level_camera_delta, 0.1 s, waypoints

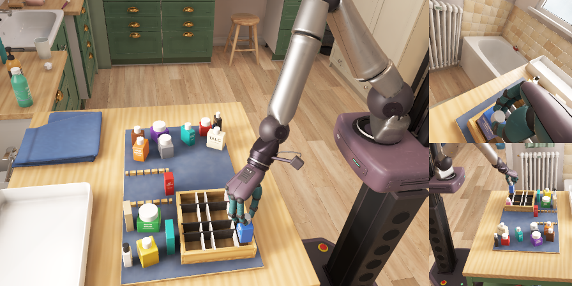R 126 731 611, 12 98 -16, -78 0 -62, 16, tips 13 30 124, 24 60 125, 6 62 126, -10 43 56, -22 41 51. Base. Camera 872, 4 63 78, 100 -6 0

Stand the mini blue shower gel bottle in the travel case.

R500510498500498502485t501519494i499492498m499489495r500500500l501499501 B501500500
